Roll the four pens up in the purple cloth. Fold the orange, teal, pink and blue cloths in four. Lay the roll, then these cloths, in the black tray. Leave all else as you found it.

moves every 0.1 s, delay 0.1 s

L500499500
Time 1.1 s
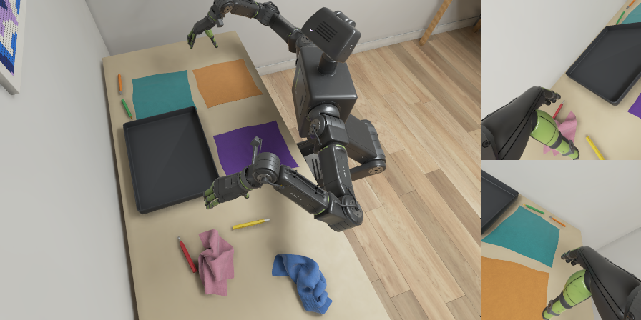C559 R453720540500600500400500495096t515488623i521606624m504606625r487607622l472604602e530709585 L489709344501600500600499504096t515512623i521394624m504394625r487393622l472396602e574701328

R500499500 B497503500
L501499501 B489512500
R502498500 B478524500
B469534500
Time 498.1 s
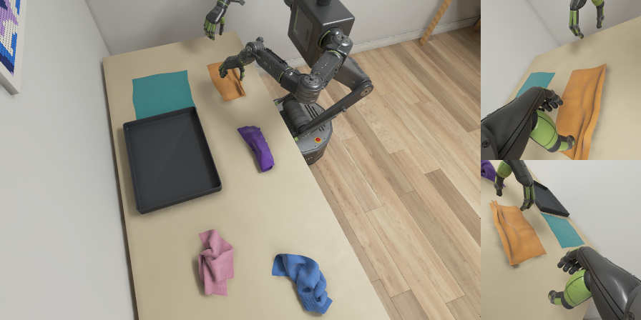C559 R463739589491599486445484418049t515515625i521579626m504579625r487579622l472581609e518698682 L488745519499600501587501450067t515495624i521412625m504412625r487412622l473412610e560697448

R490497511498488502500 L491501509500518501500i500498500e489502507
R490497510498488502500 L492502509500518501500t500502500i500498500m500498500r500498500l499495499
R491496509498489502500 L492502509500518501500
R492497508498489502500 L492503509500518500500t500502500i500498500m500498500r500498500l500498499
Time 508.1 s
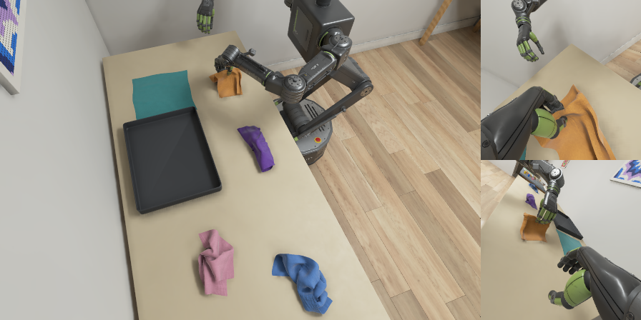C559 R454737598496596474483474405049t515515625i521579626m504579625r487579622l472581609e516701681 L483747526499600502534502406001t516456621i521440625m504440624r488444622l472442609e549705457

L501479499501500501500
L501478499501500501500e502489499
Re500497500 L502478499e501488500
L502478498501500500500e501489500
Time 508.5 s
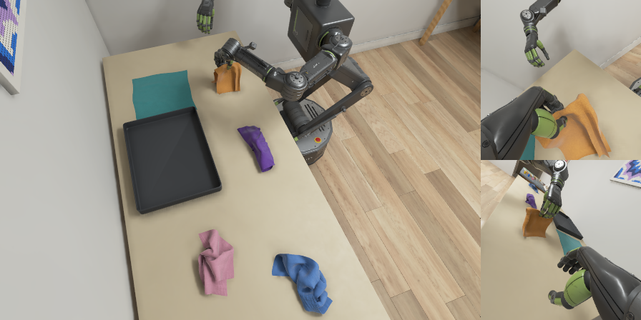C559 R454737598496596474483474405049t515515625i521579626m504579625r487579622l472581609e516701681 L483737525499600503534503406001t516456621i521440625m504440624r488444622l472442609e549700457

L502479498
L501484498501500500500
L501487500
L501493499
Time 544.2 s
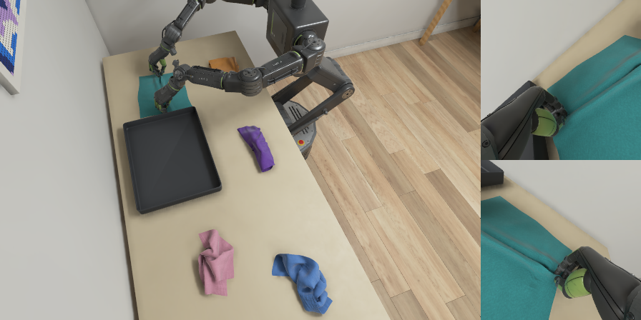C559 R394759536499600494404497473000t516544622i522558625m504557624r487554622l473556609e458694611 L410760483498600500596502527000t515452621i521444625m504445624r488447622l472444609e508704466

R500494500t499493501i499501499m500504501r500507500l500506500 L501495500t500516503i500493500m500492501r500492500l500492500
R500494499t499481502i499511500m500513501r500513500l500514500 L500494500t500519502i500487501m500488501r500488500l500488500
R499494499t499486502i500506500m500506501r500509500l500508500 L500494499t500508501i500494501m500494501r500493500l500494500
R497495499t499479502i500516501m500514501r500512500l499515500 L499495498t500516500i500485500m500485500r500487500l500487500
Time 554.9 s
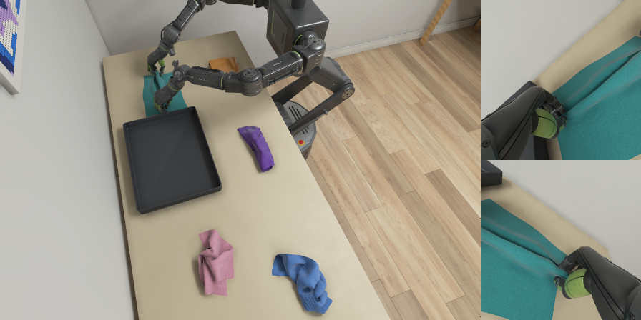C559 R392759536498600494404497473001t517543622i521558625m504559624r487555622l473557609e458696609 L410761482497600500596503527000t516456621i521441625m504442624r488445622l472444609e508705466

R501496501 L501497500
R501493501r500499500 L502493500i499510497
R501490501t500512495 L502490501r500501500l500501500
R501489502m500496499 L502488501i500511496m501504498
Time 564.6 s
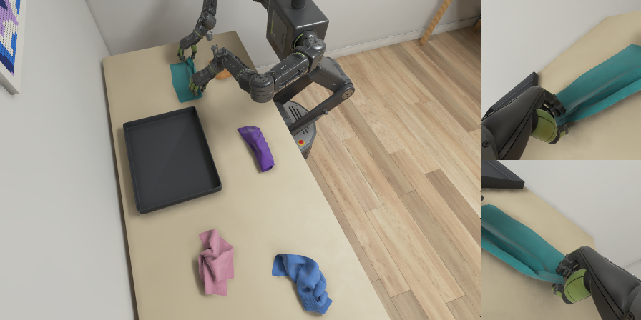C559 R427757561488599490407485466023t515528624i521566625m504566625r488565622l472567609e467692648 L447758507486599497593515533023t515472624i521434626m504434625r488434622l472432609e519700453

R505497501503500493500t500495500i500505500m500505500r500506500l500506500e500491496 L504498502503500493500r500496500e498493501
R505498501502500494500m500505500r500505500 L505498502502500493500t500505500i500496500m500496500r500496500l500495500
R505498501502500494500t500496500i500504500m500504500r500504500l500504500 L506498502502500494500t500505500i500496500m500496500r500496500l500496500
R506499502502500494500 L506499501502500495500
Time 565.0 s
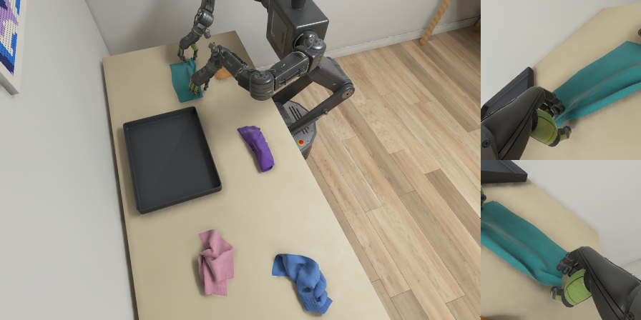C559 R429757562498600494406496466035t515522624i521572625m504572625r487572622l472574609e467688647 L450758508496600500594503534034t515477624i521429625m504429625r488428622l472426609e518698453

R505498501502500495500t500497500m500502500r500502500l500502500 L505498501502500495500i500498500m500498500r500497500l500498500
R505499501502500495500 L505499501502500495500
R505499501502500495500i500501500r500501500l500501500 L505499502502500495500i500499500m500499500l500499500
R504499502502500495500 L504499501502500495500
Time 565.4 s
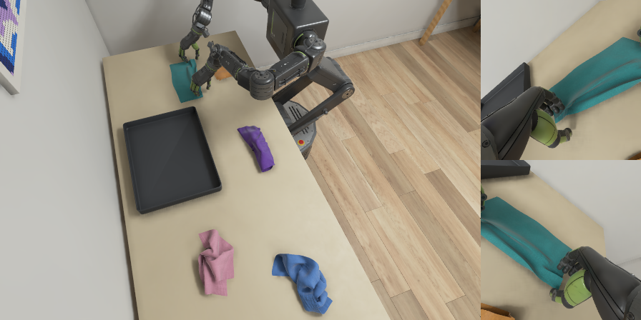C559 R432757562508600497406506466040t514519624i521574625m504574625r487575622l473577609e466687646 L452758509505600504594494534039t515480624i521426625m504426625r488425622l472423609e518697453

R504499501502500495500 L504500501502500495500
R504500501502500495500 L504500501502500495500t500501500
R504500501502499496500i500501500m500501500r500501500l500501500 L504501502502500495500i500499500m500499500l500499500
R504500501502500496500 L504500501502500496500
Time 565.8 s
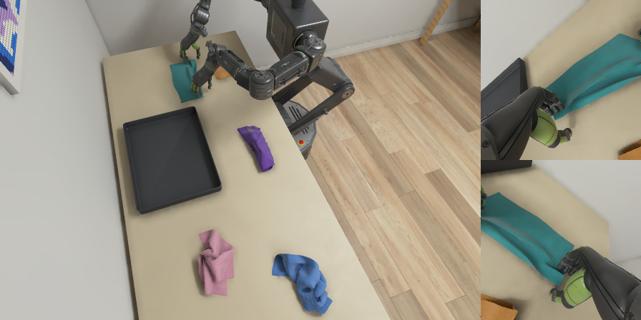C559 R433757563515599500407514466041t514519624i521575625m504575625r487575622l473577609e466687646 L454758510513599506593486534041t515481624i521425626m504425625r488425622l472423609e518697454

R504499501501500497500t501499500m500501500r500501500l500501500 L504500501501500497500t500501500r500499500l500499500
R504497501 L504497501
R504494501500500501500t500498500i500501500m500501500r500501500l500501500 L504494501500500501500t501502500i500499500m500499500r500499500l500499500
R503492501500500502500t500499500 L503492500500500502500
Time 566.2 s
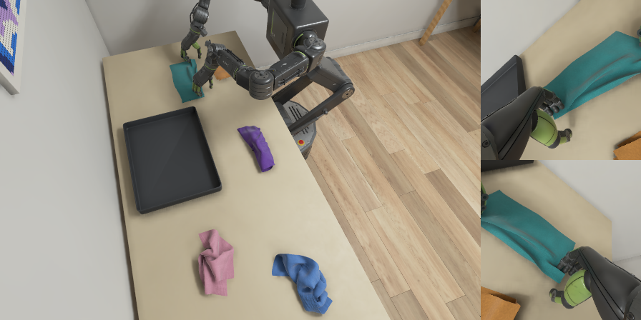C559 R434757564517598500407517467042t515518624i521575625m504576625r487576622l473578609e466686646 L455758510515599507593483533042t514482624i521425626m504424625r488424622l472422609e518697454

R502491501499500503500t500498500i500501500m500501500r500501500l500502500 L502490500499500503500i500499500r500499500l500498500
R501488500499500503500t500499500m500501500r500501500l500501500e503493503 L502487500498500504500t500501500
R501484500498500504500t500498500i500502500m500502500r500502500l500501500 L502483500498500505500t500501500i500499500m500499500r500498500
R502482500498500504500t500499500l500501500 L501481500499500505500e503489499
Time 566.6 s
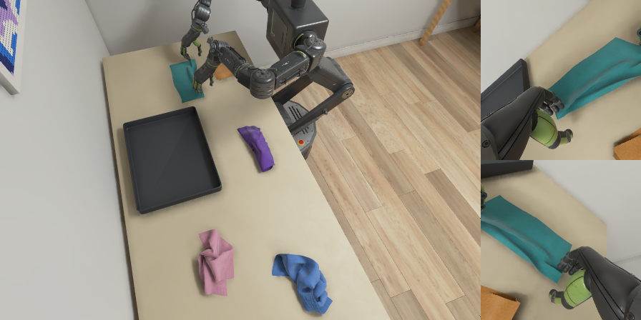C559 R435752564513599499407512466045t515517624i521576625m504577625r487577622l473580609e467685647 L455753510510599505593489534044t515483624i521424626m504424625r488423622l472420609e519695453

R501482501498500504500t500498500 L501482500499500505500t500503500i500497500m500497500r500497500l500498500e504489498
R499481501498499506500t500499500r500501500l500501500 L499484500498502504500t500502500
R497482504498497508500t500499500i500501500m500501500l500501500 L497487501497504504500t500504500i500496500m500496500r500497500l500496500
R491485510499492508500 L491490503497510503500
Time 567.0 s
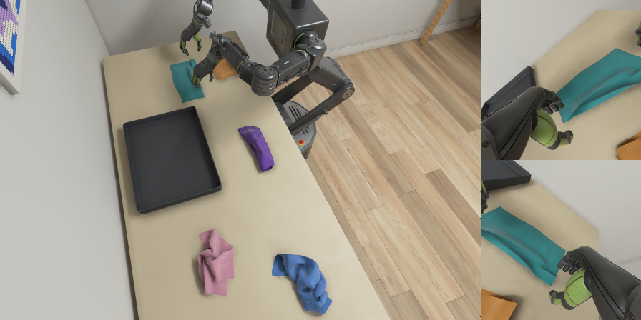C559 R434745564505600496406503465048t515515624i521578625m504578625r487579622l473581609e469682650 L454746510504600503595496532049t515485624i521421626m504421625r488420622l472419609e520691453

R486490516499488507500 L486494505498515503500t500504500i500497500m500497500r500497500l500497500
R484493519498487506500 L484497505500517502500
R484494519498487505500t500499500r500501500l500501500 L485498505500518502500t500503500i500497500m500497500r500497500l501497500
R485495518499487504500 L485497505500518502500
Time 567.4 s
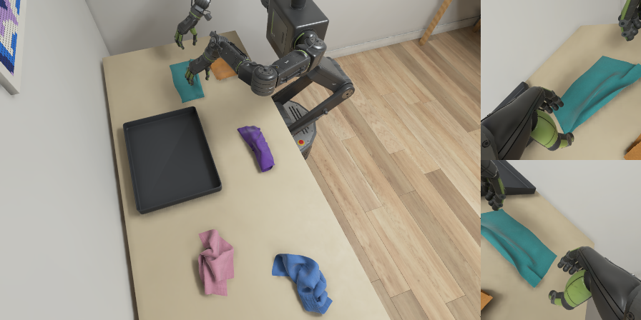C559 R427741571496600494414494449049t515515624i521579625m504579625r487579622l473581609e474685659 L448744512501600501599499510056t515489624i521418626m504418625r488417622l472415609e520691453

R485495518499487504500e512504516 L486498505500517501500t500502500i500497500m500497500r500497500
R486496517499486503500 L487498505500517501500l500499500
R487496516499487503500 L487498505500517501500t500502500i500498500m500498500r500498500l500499500e497501503
R488496515499487503500 L488498506500518501500l500499500
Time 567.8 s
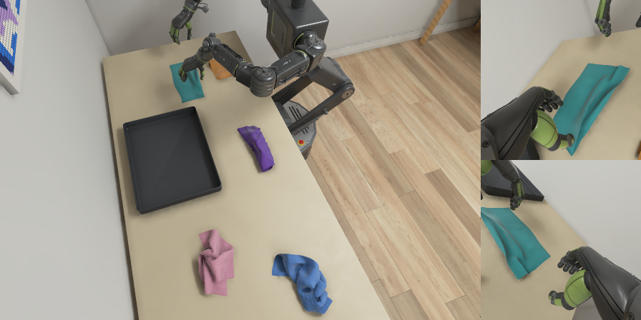C559 R420739580492599491428488432050t515514624i521579625m504579625r487580622l473582609e480688667 L441744515499600500598501481062t515491624i521414626m504414625r488414622l473412609e518693454

R489496514499487502500 L489499506500518502500t500502500i500499500m500499500r500498500l500499500
R490496512499488502500 L491499506500517502500i500499500m500499500l500499500
R491496511499489502500 L492500507500517501500t500502500i500499500m500499500l500499500
R492496510499489502500 L493500508500518501500i500499500m500499500l500499500
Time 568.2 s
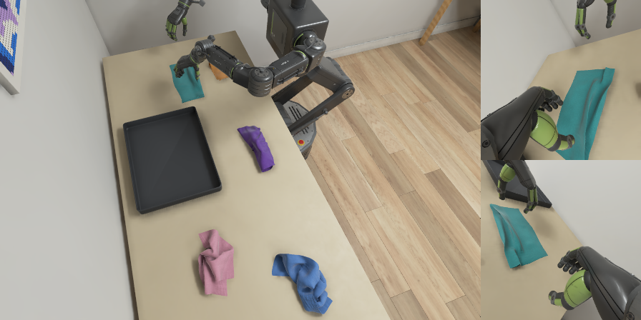C559 R415738585491599488440486421050t515514624i521579625m504579625r487580622l473582609e482691669 L437744518498600500591502459064t515493624i521413626m504413625r488412622l473411609e517695455

R492496510499488501500 L492500508500518501500i500498500m500499500r500499500l500499500
R493496510500488501500 L493502507500518500500t500501500i500499500m500499500
R493497509500489501500 L493503507500518500500t500501500i500499500m500499500r500499500l500499500
R493497509499489501500 L493503507500517501500m500499500
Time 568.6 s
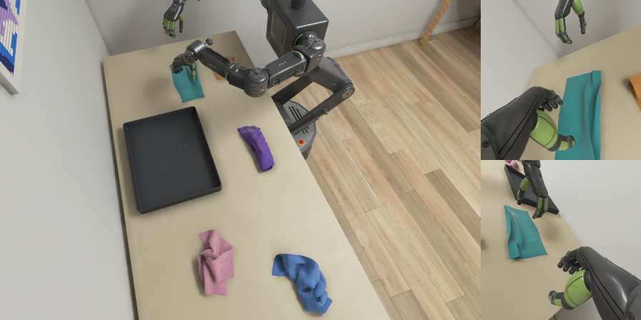C559 R412737589492599486455484412050t515514624i521579625m504579625r487580622l473582609e481693669 L433745522499600501576502435067t515494624i521412626m504412625r488412622l473410609e513699459

R494497508499489501500 L494503507500517501500t500501500i500499500m500499500r500499500
R495497507500490501500 L495503508500518500500m500499500e488506516
R496497506500490500500 L495504508499518500500
R496497505500490500500 L495504508499518500500
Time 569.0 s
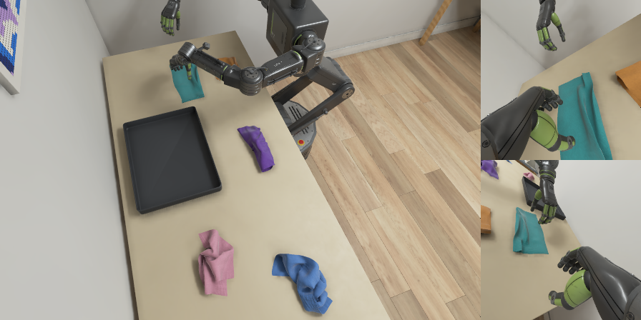C559 R409736593494598484471483406050t515514624i521579625m504579625r487580622l473582609e479695667 L429747526499600501554502416069t515495624i521411626m504411625r487411622l472409609e507704468

R497499505500491500500 L496505508500517500500
R498498503500492500500 L497504507500514500500
R500498502500494500500 L499502505500510500500
L501501502500505500500
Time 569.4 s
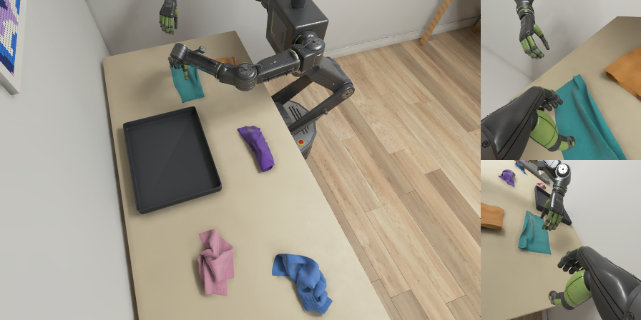C559 R407736595497598483482482403050t515514624i521579625m504579625r487580622l473582609e476696664 L428749529500600502535502406069t515495624i521411626m504411625r487411622l472409609e502707476

hold
hold
hold
L501501500t500501500i500499500m500499500r500499500l500499500
L501504500t500502500i500498500m500498500r500498500l500498499
